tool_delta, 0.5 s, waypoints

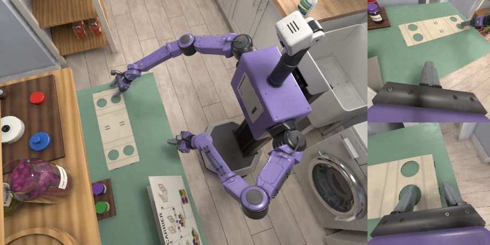R -397 1239 704, -71 67 -24, -32 0 95, 68. L -36 1113 341, -75 64 20, 26 0 96, 0. Base. Camera 2039, 3 93 37, 100 -3 0

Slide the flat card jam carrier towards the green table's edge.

R499499501500500501476 L501499500501499501500 B500500500
